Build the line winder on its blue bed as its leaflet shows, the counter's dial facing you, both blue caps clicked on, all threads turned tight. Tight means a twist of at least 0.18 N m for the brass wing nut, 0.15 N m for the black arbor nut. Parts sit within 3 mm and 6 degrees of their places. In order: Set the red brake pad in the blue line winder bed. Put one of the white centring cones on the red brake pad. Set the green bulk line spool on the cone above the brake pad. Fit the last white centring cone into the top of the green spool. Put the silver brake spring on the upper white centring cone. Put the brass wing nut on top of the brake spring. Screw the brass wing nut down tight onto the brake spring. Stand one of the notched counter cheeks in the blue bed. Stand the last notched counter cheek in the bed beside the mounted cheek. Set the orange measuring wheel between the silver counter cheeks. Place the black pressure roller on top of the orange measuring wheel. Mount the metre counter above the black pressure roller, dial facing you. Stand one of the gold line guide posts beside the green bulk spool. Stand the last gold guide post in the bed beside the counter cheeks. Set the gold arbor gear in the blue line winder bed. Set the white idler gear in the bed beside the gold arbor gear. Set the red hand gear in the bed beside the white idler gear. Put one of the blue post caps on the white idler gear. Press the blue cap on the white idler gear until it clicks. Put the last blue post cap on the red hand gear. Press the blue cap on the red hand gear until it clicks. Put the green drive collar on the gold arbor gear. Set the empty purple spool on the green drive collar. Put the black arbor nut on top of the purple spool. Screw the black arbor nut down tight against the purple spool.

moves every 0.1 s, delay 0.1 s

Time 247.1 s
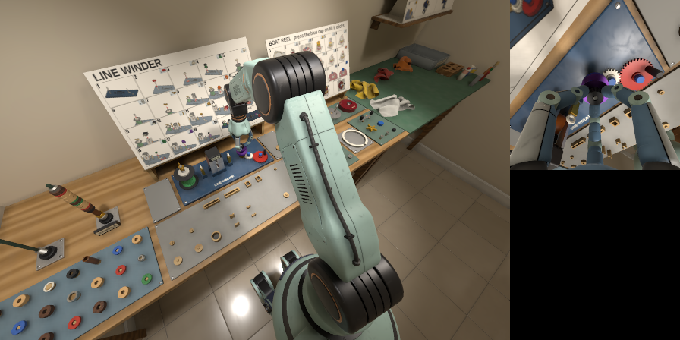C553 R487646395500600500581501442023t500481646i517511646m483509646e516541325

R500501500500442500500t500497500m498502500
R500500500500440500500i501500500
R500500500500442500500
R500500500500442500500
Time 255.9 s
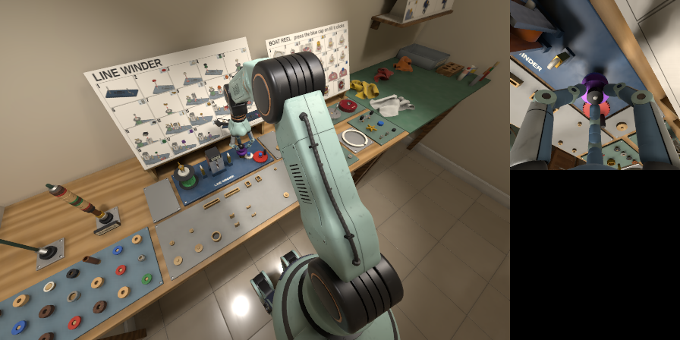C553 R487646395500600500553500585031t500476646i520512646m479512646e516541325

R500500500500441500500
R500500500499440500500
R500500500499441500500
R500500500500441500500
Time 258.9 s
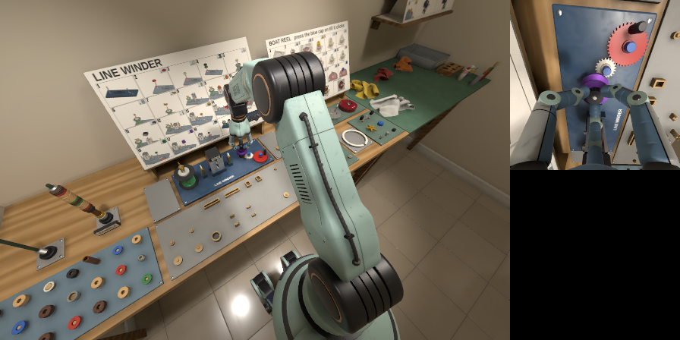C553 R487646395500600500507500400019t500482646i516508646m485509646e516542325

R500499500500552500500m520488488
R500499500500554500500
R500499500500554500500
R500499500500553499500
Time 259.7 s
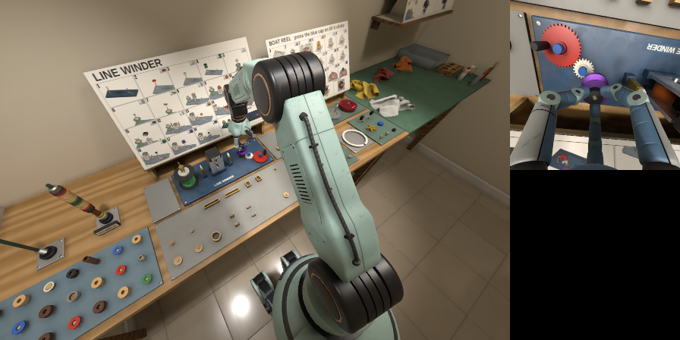C553 R487646395500600500400500493019t500482646i516508646m485509646e516541325

R500499500500553500500
R500499500500554500500
R500499500500554500500
R500499500500554500500
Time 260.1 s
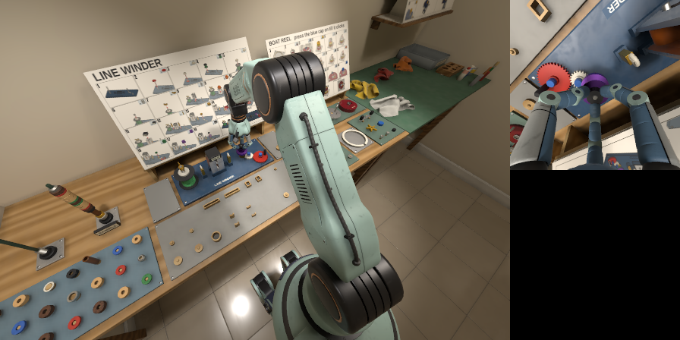C553 R487646395500600500426500567019t500482646i516508646m485509646e516542325

R500499500500554500500
R500499500500554500500i478491487
R500499500500554499500
R500499500500553499500
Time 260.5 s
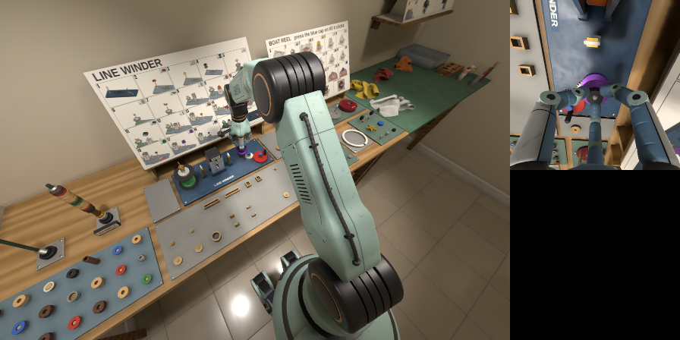C553 R487646395500600500497500600019t500482646i516508646m485509646e516542325

R500499500501553500500
R500499500501550500500
R500499500500532500500
R500499500500511500500
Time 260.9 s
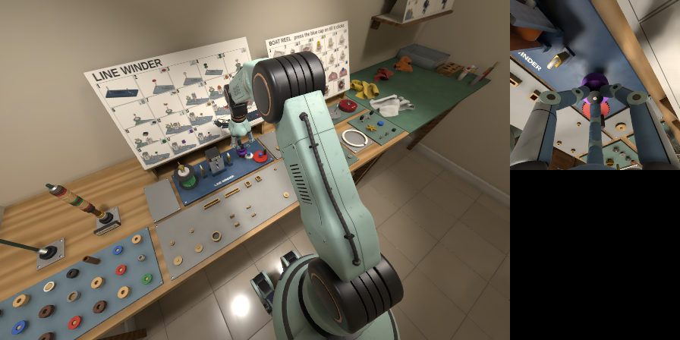C553 R487646395500600500565500576019t500482646i516508646m485510646e516541325

hold
hold
hold
hold
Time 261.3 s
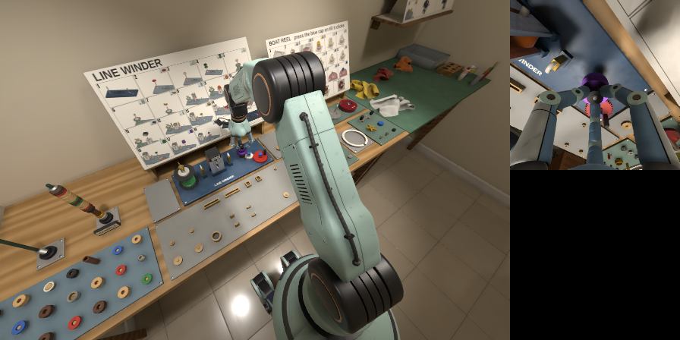C553 R487646395500600500568500573019t500482646i516508646m485509646e516541325

hold
R500498500
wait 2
R500498500500515500500t500517491i477491486m521487486
R500498500500530500500
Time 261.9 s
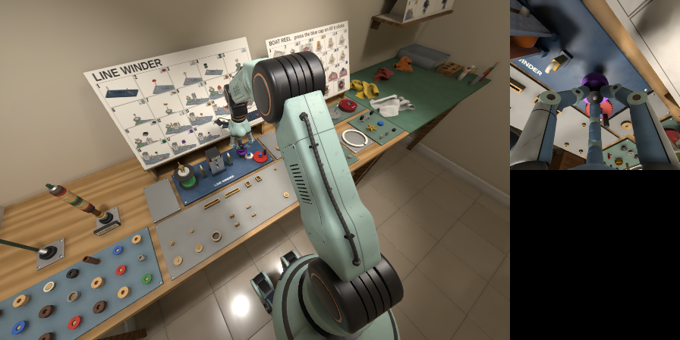C553 R487646395500600500568500573019t500482646i515508646m485509646e516541325

R500498500500535500500
R500498500500535500500i474493485m519483486
R500498500500535500500i474494486m518481486
R500498500500533500500i474496486m516478486
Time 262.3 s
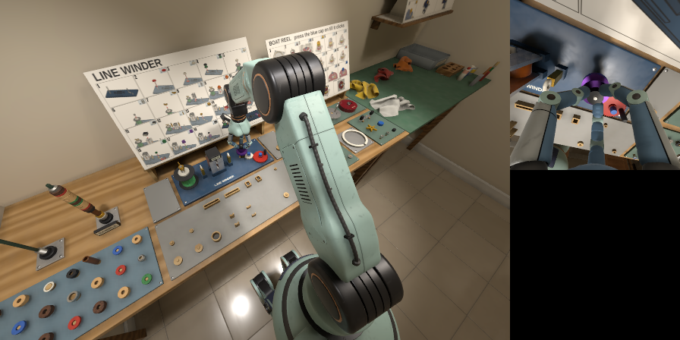C553 R487646395500600500594500534019t500483645i517505645m488513646e516542325

R500498500500521500500
Ri473498486m515476486
Ri474500487m515475486
Rm514474485
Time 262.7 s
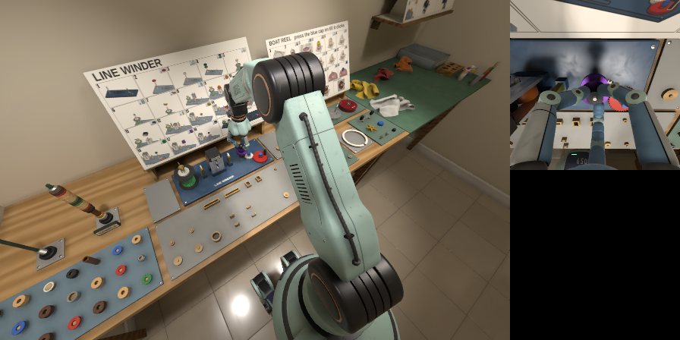C553 R487646395499600500600501504018t500483645i516504645m488514646e516542325

R500498499500502499500t501517491i473501486m515473484
R500498499500511499500i472500485m515472483
R500498498500521500500t501518490i472500485m516472483
R500498498501525500500t501518490
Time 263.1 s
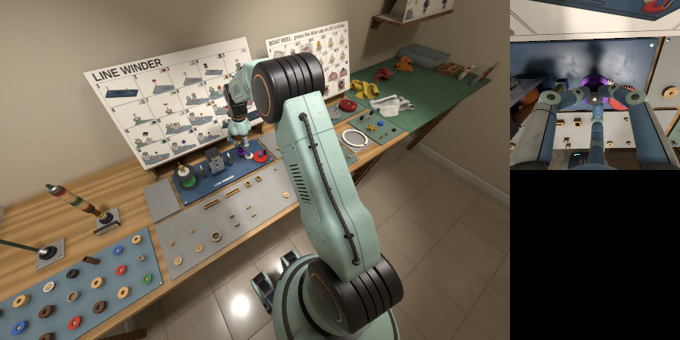C553 R487646396500600500600500497018t500483645i515506645m486513646e516542325

R500498498500524500500
R500498498500516500500t501518490i474500486m516471482
hold
Rt501519490i474501487m516469482
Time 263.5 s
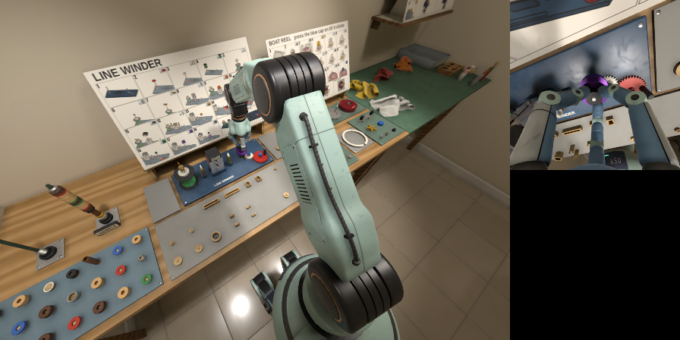C553 R487646396500600500594500467018t500483645i514506645m487513646e516542325

R498499498t501520490i478495488m515470482
R500500500500500500500t501520490i486489491
Ri503488500m516472481
Ri511490504m518477483
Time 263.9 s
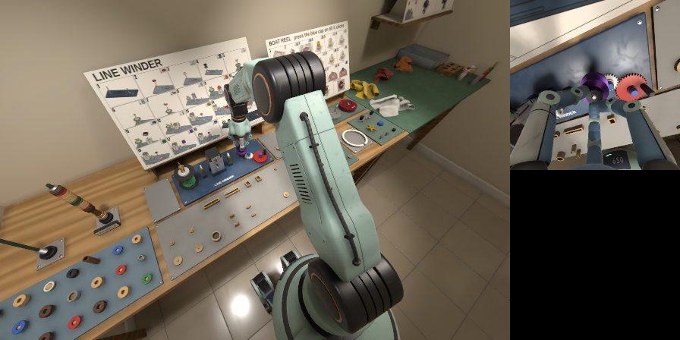C553 R487646396500600500594500466018t500481646i493513637m484507645e516541325

Rt500521489i513489505m520479482
Rt500519490i500482495m521505492
Rt500521489i498481494m516509496
Ri498483495m514505497
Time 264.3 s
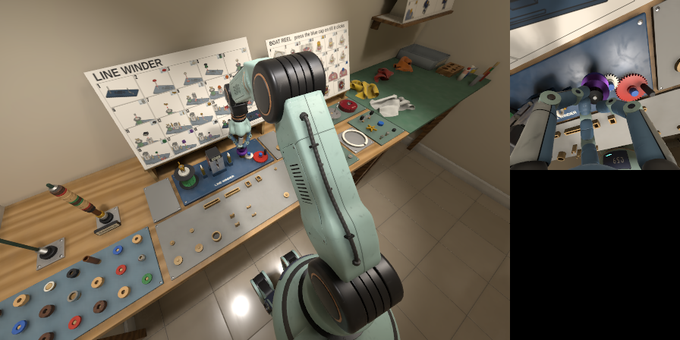C553 R487646396500600500594500465016t500482646i493514637m492488636e517541325

Rt500513493i505487499m505506501
Rt500497499i520496506m489514508
Rt500486500i532503509m477521510
R501501501t500485500i536505509m473523510
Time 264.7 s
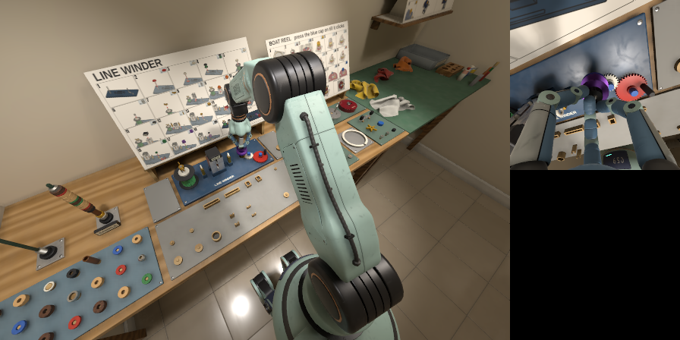C553 R487645396500600500594500465013t500480646i497516639m494494637e517541325

Rt500488501i533504506m472525509
Rt500495500i514501501m475524507
Rt500499500i503499500m475522507
R501502499m491510502
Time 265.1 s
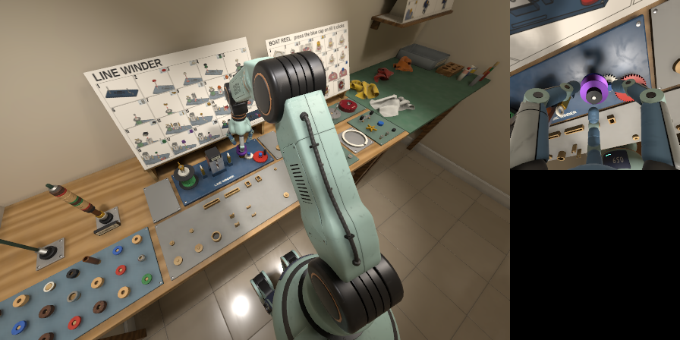C553 R487645396500600500594500466051t500466647i532518647m473513645e517541325

R500488498500496500500t500501500i497499500m505497500
R501476496500490500500m510493499
R508471492500473500500m508494499
R514472489500456500500
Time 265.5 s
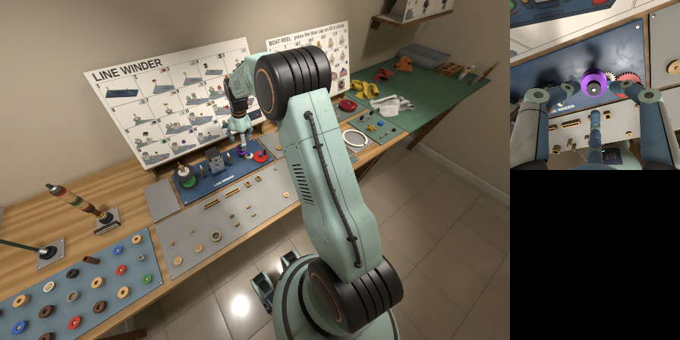C553 R487641395500600500596500472054t500467646i529517647m467520647e517539323

R517476487499449500500
R517480486499446500500m501499500
R518484486499446500500
R518486486500446500500
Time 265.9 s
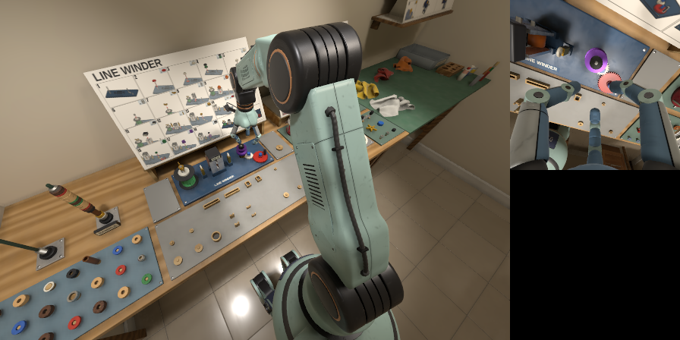C553 R495629389500600500586500552050t500467646i529517647m471517647e522530316

R517488486500446500500
R518488486499445499500
R518489487499444499500
R517491487499445500500
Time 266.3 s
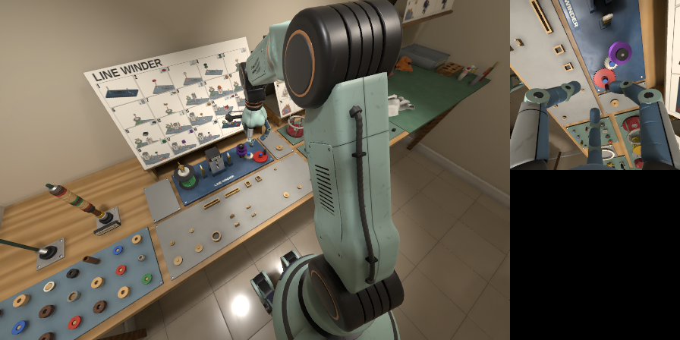C553 R503624383500600500521500598050t500467646i529517647m471516647e526523309

R517492486500446500500
R518493487500446500500
R518493487499445500500
R518495486499445499500
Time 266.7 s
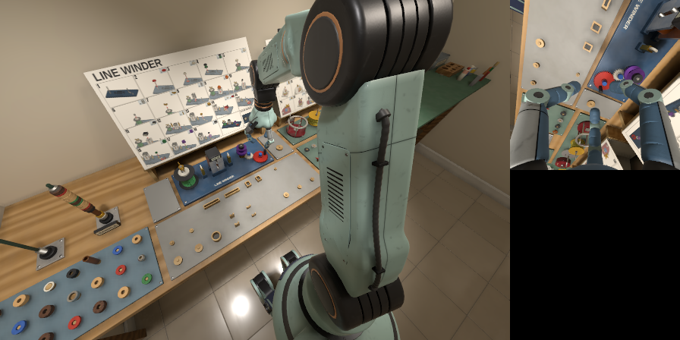C553 R510620377499600501443499582050t500467646i529517647m471516647e530518303

R518496486500445499500
R517498486500445500500
R517501487499447500500
R516505488499452500500
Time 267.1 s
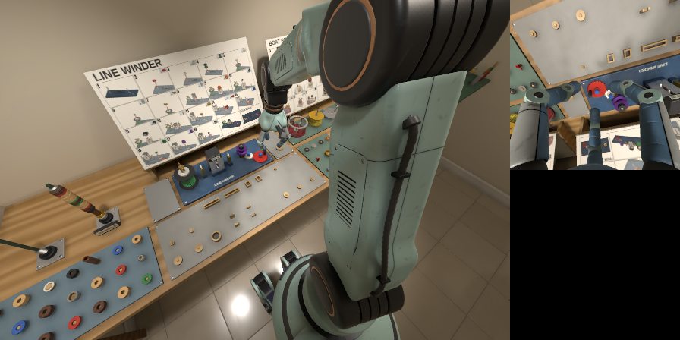C553 R517619372500600501403499525050t500467646i529517647m471516647e533514297

R511510491500466500500
R505512495500481499500
R502509498500491499500
hold
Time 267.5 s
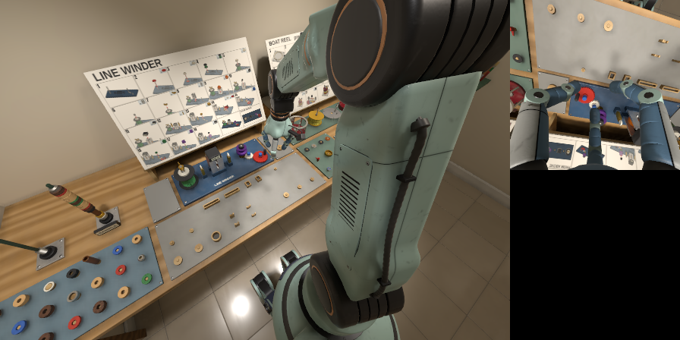C553 R522623367500600500404500471050t500467646i529517647m471516647e535514295

hold
hold
hold
hold
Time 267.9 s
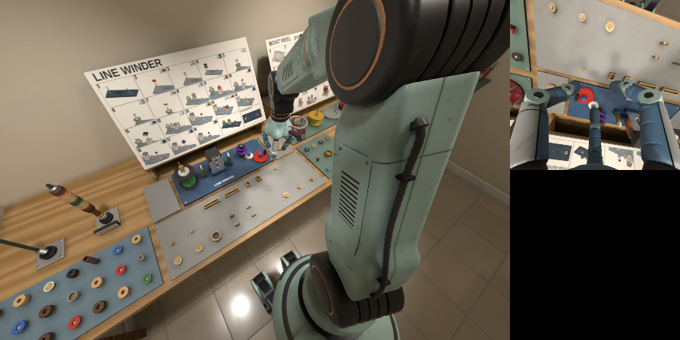C553 R522624367500600500404500471050t500467646i529517647m471516647e535514295

hold
hold
hold
hold
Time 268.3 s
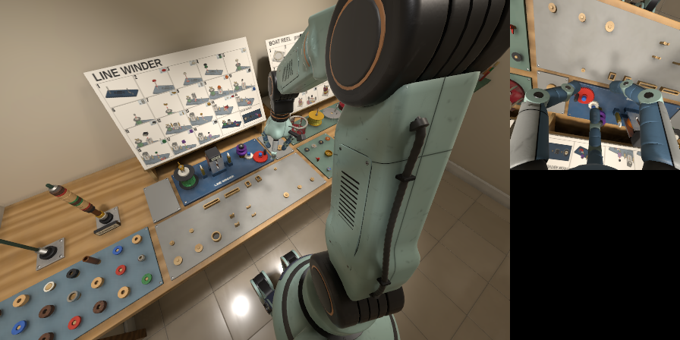C553 R522624367500600500404500471050t500467646i529517647m471516647e535514295

done
